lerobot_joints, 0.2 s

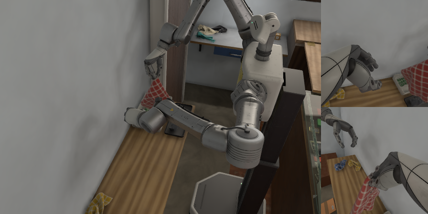R joints 146 33 -126 117 142 -3 34, 526 113 542, -21 24 -95, 76 65 0, 0, tips 18 45 135, 27 53 135, 8 53 137, -12 52 132. L joints 121 112 -124 129 118 -26 36, 523 354 506, 0 -70 -72, -100 0 0, 36, tips 14 -25 134, 25 -77 135, 6 -77 136, -12 -77 132. Torso joints 906. Base. Camera 178 1222 1371, 21 -72 -66, -96 -29 1
{"right_j1.pos": 146.3, "right_j2.pos": 33.1, "right_j3.pos": -126.4, "right_j4.pos": 116.9, "right_j5.pos": 142.2, "right_j6.pos": -3.5, "right_j7.pos": 33.7, "right_grip.pos": 0, "right_thumb_x.pos": 17.5, "right_thumb_y.pos": 45.0, "right_thumb_z.pos": 135.0, "right_index_x.pos": 27.2, "right_index_y.pos": 52.7, "right_index_z.pos": 135.2, "right_middle_x.pos": 8.4, "right_middle_y.pos": 53.4, "right_middle_z.pos": 136.6, "right_ring_x.pos": -11.6, "right_ring_y.pos": 51.6, "right_ring_z.pos": 131.5, "left_j1.pos": 120.7, "left_j2.pos": 112.5, "left_j3.pos": -124.2, "left_j4.pos": 128.9, "left_j5.pos": 118.0, "left_j6.pos": -25.9, "left_j7.pos": 36.3, "left_grip.pos": 35, "left_thumb_x.pos": 14.3, "left_thumb_y.pos": -24.7, "left_thumb_z.pos": 134.3, "left_index_x.pos": 24.6, "left_index_y.pos": -76.9, "left_index_z.pos": 135.3, "left_middle_x.pos": 6.5, "left_middle_y.pos": -76.9, "left_middle_z.pos": 135.5, "left_ring_x.pos": -11.6, "left_ring_y.pos": -76.8, "left_ring_z.pos": 131.8, "t1.pos": 905.9, "forward.pos": 0.0, "left.pos": 0.0, "turn_left.pos": 0.0}

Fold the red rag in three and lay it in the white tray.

{"right_j1.pos": 147.0, "right_j2.pos": 33.0, "right_j3.pos": -125.5, "right_j4.pos": 117.2, "right_j5.pos": 131.9, "right_j6.pos": -6.0, "right_j7.pos": 36.6, "right_grip.pos": 0, "right_thumb_x.pos": 20.9, "right_thumb_y.pos": 73.8, "right_thumb_z.pos": 122.5, "right_index_x.pos": 20.7, "right_index_y.pos": 37.5, "right_index_z.pos": 128.5, "right_middle_x.pos": 5.9, "right_middle_y.pos": 42.8, "right_middle_z.pos": 131.0, "right_ring_x.pos": -11.6, "right_ring_y.pos": 51.8, "right_ring_z.pos": 131.5, "left_j1.pos": 120.5, "left_j2.pos": 112.8, "left_j3.pos": -124.5, "left_j4.pos": 128.7, "left_j5.pos": 119.9, "left_j6.pos": -25.5, "left_j7.pos": 34.4, "left_grip.pos": 34, "left_thumb_x.pos": 14.1, "left_thumb_y.pos": -24.3, "left_thumb_z.pos": 134.4, "left_index_x.pos": 24.2, "left_index_y.pos": -77.3, "left_index_z.pos": 135.8, "left_middle_x.pos": 6.5, "left_middle_y.pos": -77.0, "left_middle_z.pos": 135.5, "left_ring_x.pos": -11.6, "left_ring_y.pos": -76.9, "left_ring_z.pos": 131.8, "t1.pos": 905.6, "forward.pos": 0.0, "left.pos": 0.0, "turn_left.pos": 0.0}
